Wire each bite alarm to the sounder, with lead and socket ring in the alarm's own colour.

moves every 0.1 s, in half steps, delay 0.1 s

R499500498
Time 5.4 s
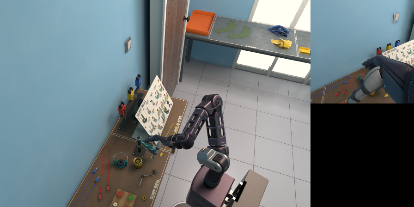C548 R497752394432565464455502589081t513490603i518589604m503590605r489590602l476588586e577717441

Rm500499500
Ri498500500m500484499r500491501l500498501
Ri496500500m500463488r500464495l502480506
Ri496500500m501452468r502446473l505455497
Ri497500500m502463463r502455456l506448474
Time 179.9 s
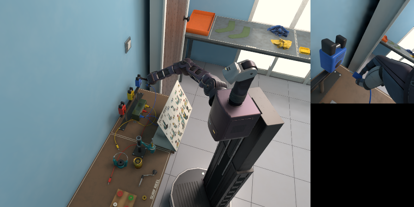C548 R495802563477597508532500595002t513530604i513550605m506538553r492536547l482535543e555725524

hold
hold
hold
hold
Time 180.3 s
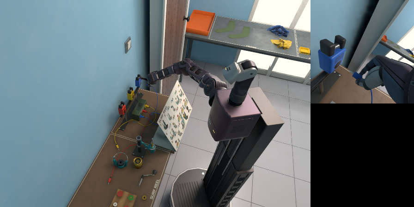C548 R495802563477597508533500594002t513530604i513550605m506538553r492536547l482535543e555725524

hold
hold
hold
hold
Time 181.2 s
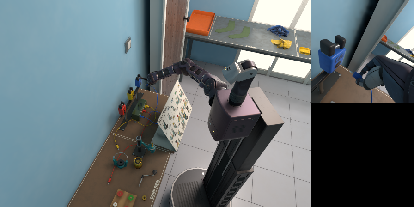C548 R495802563477597508533500594002t513530604i513550605m506538553r492536547l482535543e555725524

R489498501499498498500
R478498506498496496500
R470498507498496495500
R472498506
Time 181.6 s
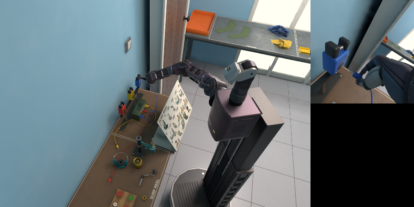C548 R491802565479598506531500595002t513530604i513550605m506538553r492536547l482535543e552728522

R479498503501498497500
R486498502
R490498502
R492498502
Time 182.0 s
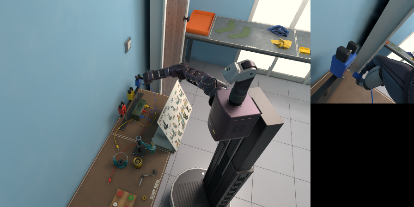C548 R487802566480598506530500595002t513530604i513550605m506538553r492536547l482535543e548731519

R494498501
R494498501
R492498502
R492498502
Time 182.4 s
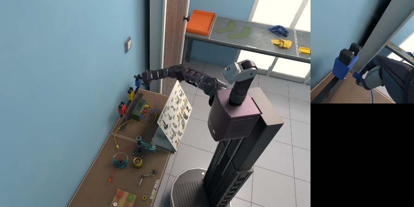C548 R486802567480598506530500595002t513530604i513550605m506538553r492536547l482535543e546732518

hold
hold
Rt501510497i502489497
Rt501512496i502488496
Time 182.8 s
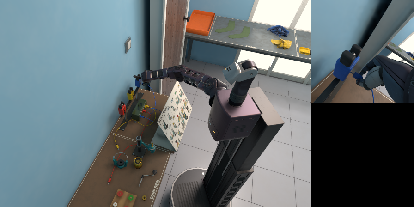C548 R485802567480598507530500595002t512530604i513550605m506538553r492536547l482535543e545732517

Rt502514495i503485494
Rt503515494i503484493
R498500496t503518493i503481492
R494500496
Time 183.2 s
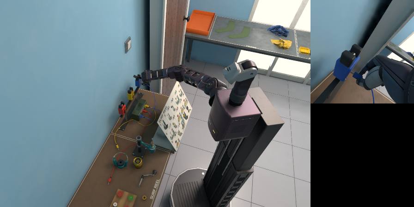C548 R485802567480598507530500595001t512531604i515550605m506538553r492536547l482535543e545732517

R489500496
R487500495i497481491
R487500495t506516494i496480491
R489500494
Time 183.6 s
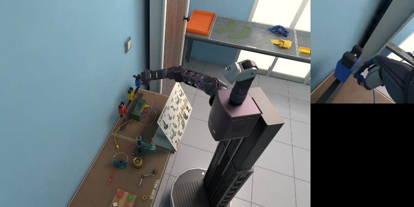C548 R484802567480598507531500595000t510532603i515550606m506538553r492536547l482535543e543733515

Rt508516494i501481492
hold
hold
hold
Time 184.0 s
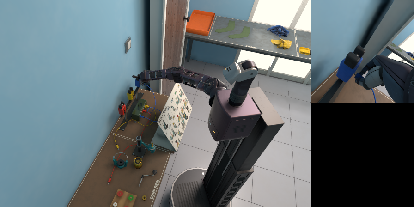C548 R483802567480598507530500595001t515530604i514549605m506538553r492536547l482535543e542733515

Rt501515494i502484493
Rt501516493i502482492
Rt501513495i502486494
R501498497t500505499i500495499
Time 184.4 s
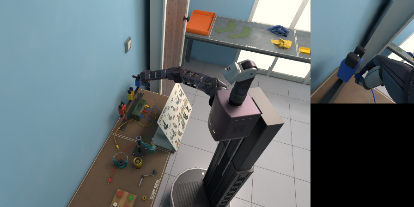C548 R483802567480598507530500595001t515530604i514550605m506538553r492536547l482535543e542733515

Rt500499500i500501500
Rt500497500i499503500
R503498497t500495500i500504500
R513498494500502500500t501496500
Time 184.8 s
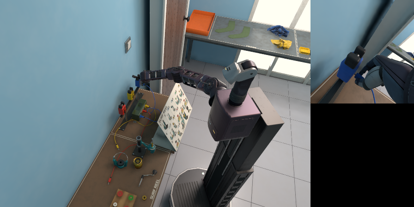C548 R483802567480598507530500595006t514528604i514553606m506538553r492536547l482535543e542733515

R523500492500504500500
R528500489500506500500t499498500m500499504r500500503l501498502
R526500490i499500500m500498506r500499503l500499502
R516498493500504500500t498499500m500499507r500498506l500498504
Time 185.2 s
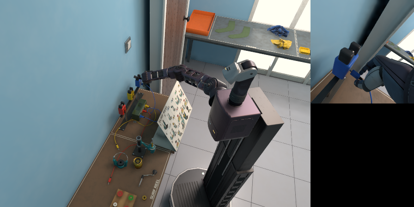C548 R487802566480598507533500594009t514524604i514555606m506537556r492535549l482534544e547731519

R506498495500502500500m500500505r500500504
Rm500500502r500500503
Rm500500502r500500502l501500501
Rt499504500i500495499m500500502r500499503l501500503
hold
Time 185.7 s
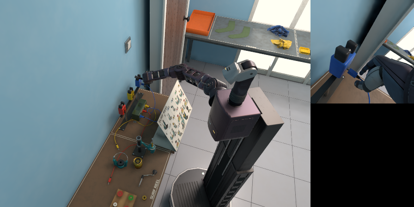C548 R488802565480598507534500594009t513524604i513555606m506536561r492534554l482533547e548731519

hold
Rt500502499i500497499
Rt501511496i502489496m500500499r500500498l500500499
Rt501504499i501497499m499500500r500500499l500500499
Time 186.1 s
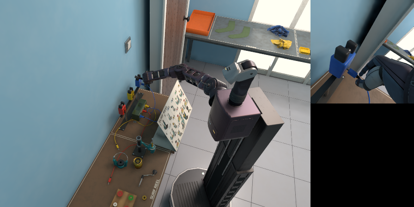C548 R488802565480598507534500594000t513530603i514547604m506537562r492534556l482533550e548731519

Rt501513496i502489496m500500498r500500498l500500498
Rt501507498i501495498m500500497r500500498l500500498
Rt500501500i500499500
Rt500501500i500499500r500501498
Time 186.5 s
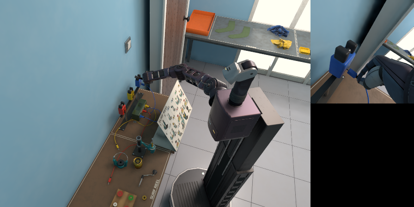C548 R488802565480598507534500594000t513534602i514544603m505537559r492534553l482533548e548731519

Rt500502499m500500499l500501499
Rt500499501i499502501m500500503r500500503l500500502
Rt500502500i499500500m500500502r500500502l500500501
Ri500499500m500500501r499500500
R497500499t500503499i500498499m500500498l500500498
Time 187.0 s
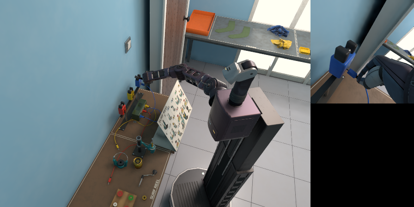C548 R488802565480598507534500594000t513535603i514545604m506537561r492534554l482533548e548731519

R491500500m500500497r500500498
R491500500r500500498
R493502499t501500500i500500501m500500497r500500498l501501498
hold
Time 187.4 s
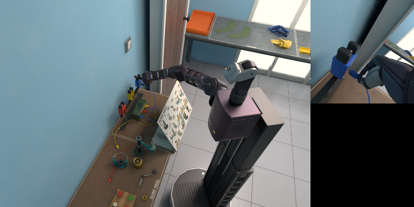C548 R487802566480598507534500594000t512535603i514545604m506537558r492534551l482533546e546732518

Rr500501499
Rt501499501i500501500
Rt501499501i500502500m500500501l500500501
Rt501498501m500500502r500500501l500499502
R501502497i500503501m500500503r500499502
R505502498l500499502
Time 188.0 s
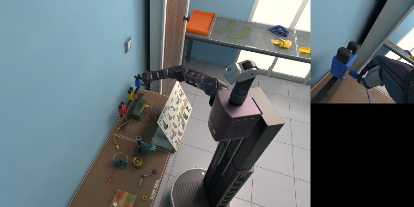C548 R487802566480598507534500594000t512534603i514545604m506537558r492535551l482534546e546732518

Rt500498500m500500502r500500502
R502504499
R497502499t500499500r500500501
R495500498m500500501l500500501
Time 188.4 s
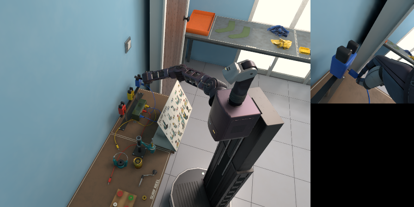C548 R487803566480598507534500594000t513531604i514548605m506537560r492534553l482533548e546732518

R495500498i499500500
Rr500500501
hold
R499498498
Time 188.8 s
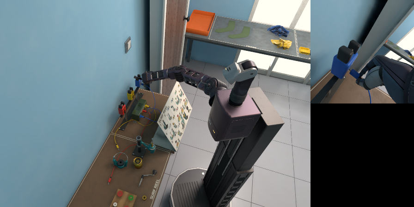C548 R487803566480598507534500594000t512530604i513549605m506537561r492534554l482533549e546733517

Rt501503500i501497499
R497498499t501509498i501491497r500500499
R493500499t502516494i503484493m500500498r500500498l501501498
Rt503517493i503484493m500500497
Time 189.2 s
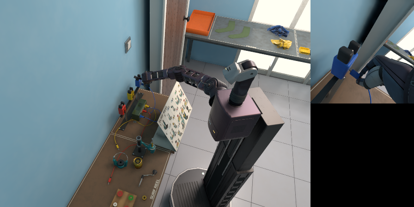C548 R487803566481598507534500594000t511532604i513548605m506537560r492534554l482533549e545733517

Rt503517493i503482492r500500498
R490500498t503517493m500500497r500500498l500500498
R487500500t503518492i503481491r500500498
Rt503519491i501479490m500500497r500500498l500500498
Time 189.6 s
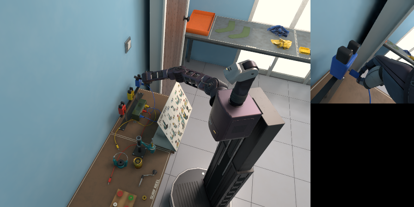C548 R486803566481598507534500594000t510534603i517548605m506537557r492534551l482534546e544734516

hold
Rt506521491i503477489r500501498l500501498
Rt508522490i505476488m500501498
hold
R498500495t507515494i503482492m500500501r500500501l500499501
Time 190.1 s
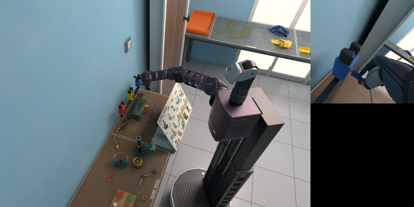C548 R486803567481598508534499594000t508533603i513549605m506538553r492535549l482535544e544734516

R500498496t505502499i501495498m500500504r500499504l501498503
R501498497t505492501i500505500m500498506r500499503l500498505
Rt504491501i499506500m499499506
R507498492t505491501i499506500r500500502l500500503
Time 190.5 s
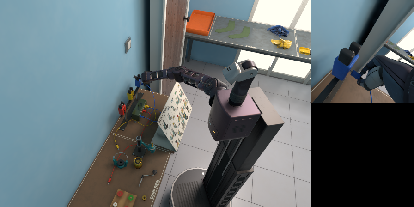C548 R486803566480598507534500594006t512526604i513553605m505536560r492534552l482532548e544733516

R517498488t502495501m500501503e516486515
Rt501499500i500501500
R509496496t500501500r500500502l500500501
R503498497t499501500
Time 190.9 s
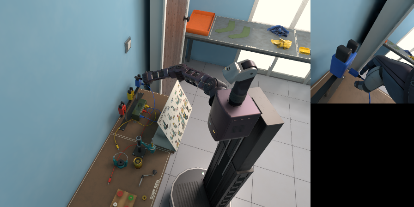C548 R488803565480598507534500594010t513523604i513555605m506537562r492534554l482533550e547731519

hold
Rt499505500i500495500
Rt500505500
Rt500505500i500495500
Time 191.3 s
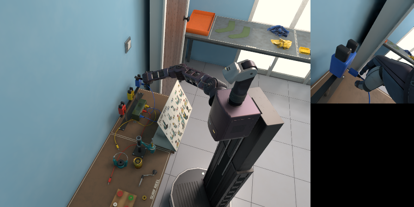C548 R488803565480598507534500594004t512527605i513551605m506537562r492534555l482533550e547731519

Rt501507498i501493498
Rt500501500i500499500
hold
Rt500499500i500501500
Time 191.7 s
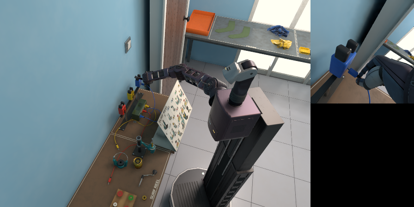C548 R488803565480598507534500594001t513529604i513549605m506537562r492534555l482533550e547731519

Rt500499500i500501500
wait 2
R497498499
R492498502
R491498500
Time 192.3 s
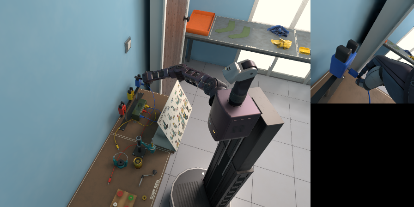C548 R487803566480598507534500594002t513529604i513550605m506537562r492534555l482533550e546731518

R495498498
R499498498i500499500
hold
Rt500501500
hold
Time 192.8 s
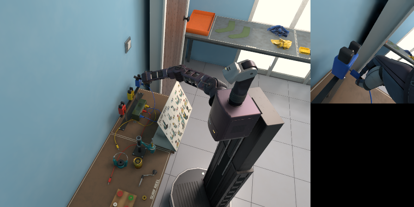C548 R486803566480598507534500594003t512529604i513550605m506537562r492534555l482533550e545732517

Rt500496500i499504500
Rt500495500i499505500
Rt500495500i499505500
Ri500502500
Rt500499500
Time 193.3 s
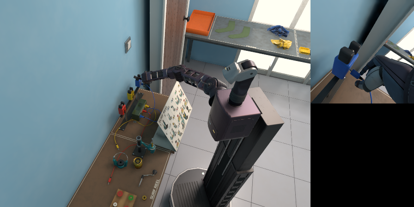C548 R486803566480598507534500594010t512524604i513555605m506537562r492534555l482533550e545732517

hold
R504498498
R511498495
R516498493
R515498493
R507498497
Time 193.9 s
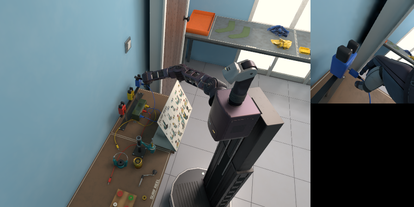C548 R488803565480598507534500594010t512523604i513555605m506537562r492534555l482533550e548731519

hold
hold
hold
hold
Rt500505500i500495500
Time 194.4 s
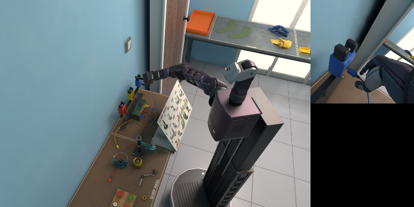C548 R489803565480598507534500594010t512523604i513555605m506537562r492534555l482533550e548731519

hold
hold
Rt501504499i501495499
Rt501511497i502488496m500500498r500500498l501500498
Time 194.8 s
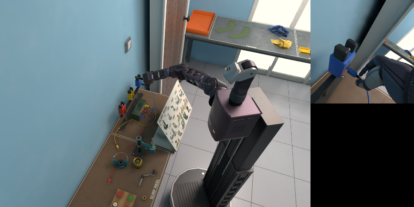C548 R489803565480598507534500594001t513529604i513548605m506537562r492534555l482533550e548731519

Rt501503499i501496499m500499500r499500500l501500500
Rt501508497i501493497m500500498r500500499l500501499
Rt500498501i499504501m500500501r500500502l500500501
Rt500497501i499505501r500500501
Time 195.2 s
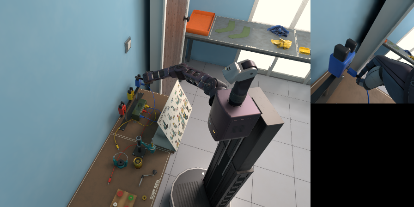C548 R489803565480598507534500594000t513531603i514546604m506537561r492534554l482533549e548731519

Rt500497502i499505502
R501498497i500502501
Rt499500500
R497498499t500501499i500499499
R493498499
